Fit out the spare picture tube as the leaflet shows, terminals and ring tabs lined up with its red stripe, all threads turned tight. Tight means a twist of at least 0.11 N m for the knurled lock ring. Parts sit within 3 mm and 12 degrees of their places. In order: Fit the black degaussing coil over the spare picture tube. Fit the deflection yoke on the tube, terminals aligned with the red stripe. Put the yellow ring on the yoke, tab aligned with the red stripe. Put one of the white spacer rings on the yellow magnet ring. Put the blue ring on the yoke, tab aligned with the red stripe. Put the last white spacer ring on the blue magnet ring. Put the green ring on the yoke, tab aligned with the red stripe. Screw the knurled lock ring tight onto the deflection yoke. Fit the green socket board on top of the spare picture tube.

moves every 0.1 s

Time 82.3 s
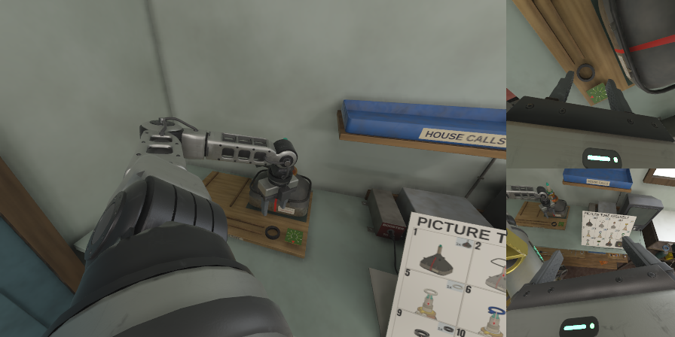C531 R556486210527555579595474486110e535504113 L514608369495600508586500550059e448537351 E566531

L499529489493483495500
L500520494496489496500
L500511498498495498500
hold
hold
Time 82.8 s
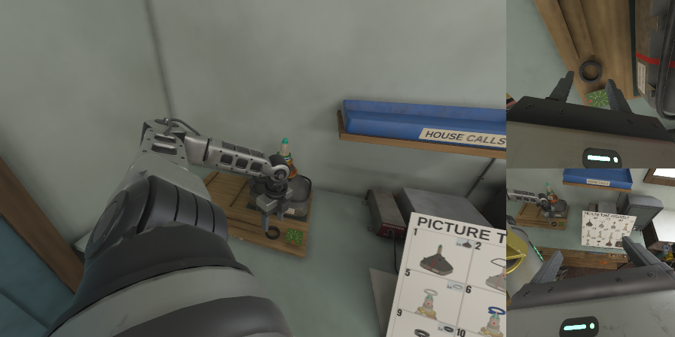C531 R556486210527555579595474486110e536504113 L514617366500600500576500565059e448536351 E566531

hold
hold
L501511499
L501522498
L500524499
L500519500
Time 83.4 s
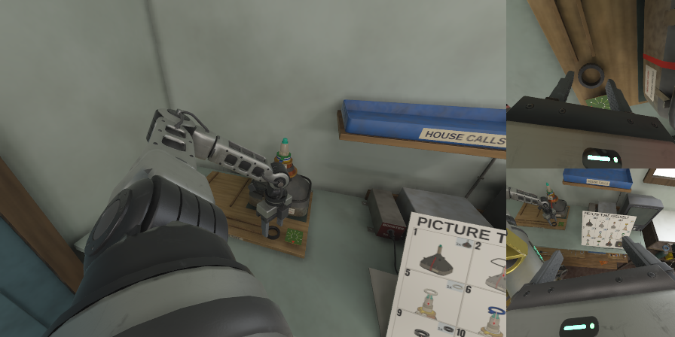C531 R556486210527555579595474486110e535504113 L514624365500600500576500565059e454531353 E566531

L500511500499500499500
hold
hold
L501499500500500500460
L501500500500500500460
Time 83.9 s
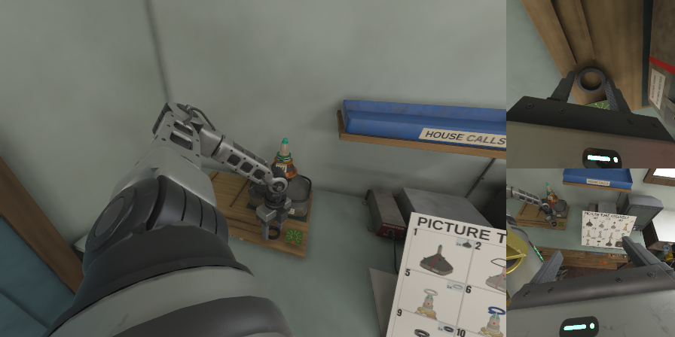C531 R556486210527555579595473486110e536504113 L514627365500600499576500565049e457529354 E566531

L500500500500500500460
L499500500500500500490
L500500500500500500490
L500500500500500500490
hold
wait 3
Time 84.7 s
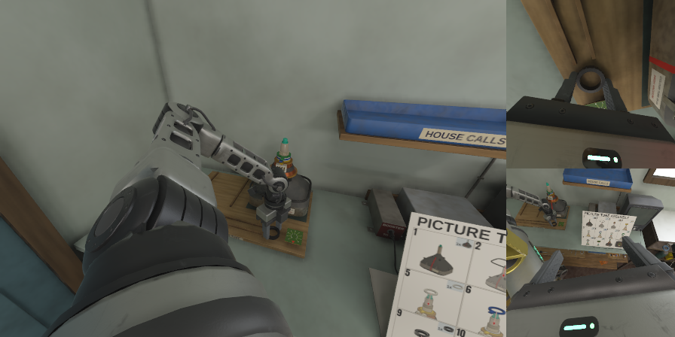C531 R556486210527555579595474486110e536504113 L514627365500600499576500565048e457529354 E566531

L500489501501498500500
L500476502501496500500
L501463503500491500500
L502455506499486500500
L502451509500482501500
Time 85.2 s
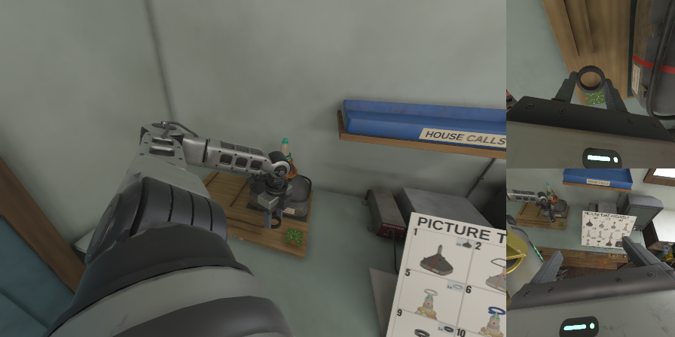C531 R556486210527555579595473486110e536504113 L515613367501600500567499575048e446539350 E566531

L502450512500481501500
L503450514500482500500
L503451516500482500500
L504452519500482500500
L504453520500482500500
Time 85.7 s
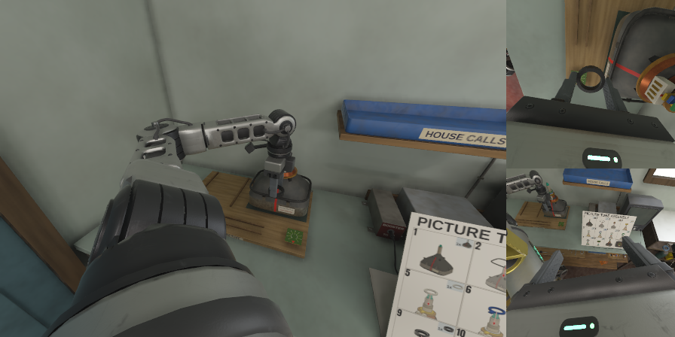C531 R556486210527555579595474486110e536504113 L516586375501600500538500593048e448537351 E566531

L505454522500482500500
L505455524500482500500
L506456526500482500500
L506458528500482500500
L507461532500482500500
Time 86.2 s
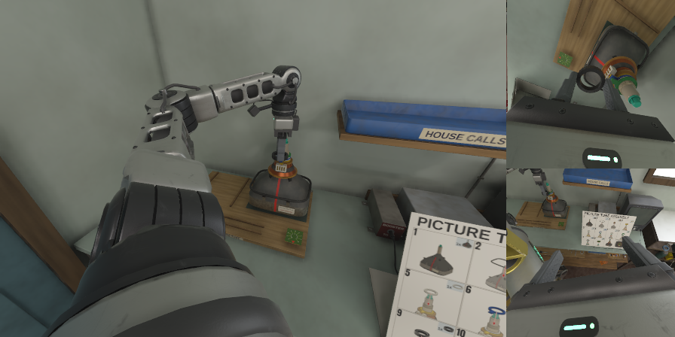C531 R556486210527555579595473486110e536504113 L519562388501600500504500600048e457520353 E566531

L507467536500482500500
L508480539501483500500e535475500
L508494538501485500500
L506506528501490500500
L503510517501494500500
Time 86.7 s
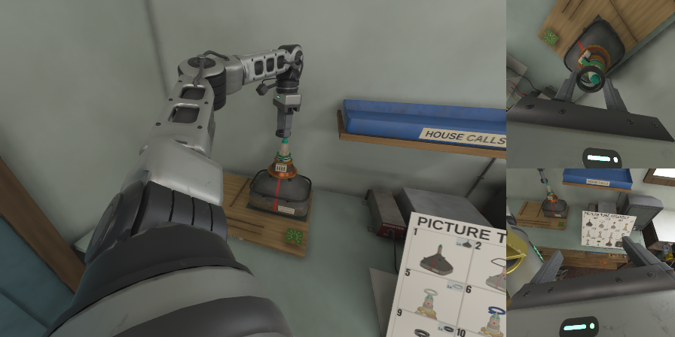C531 R556486210527555579595473486110e535504113 L523553406501600500476500597048e474508353 E566531

L500508508
L499503503500499500500
hold
hold
L504506501
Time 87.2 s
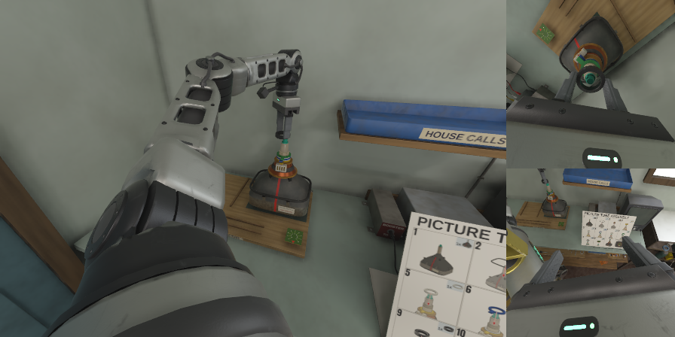C531 R556486210527555579595473486110e536504113 L523555409501600500474500597048e476509354 E566531

L508513503
L508521503
L504525502501499500500
L500525501
L499522500500500500500
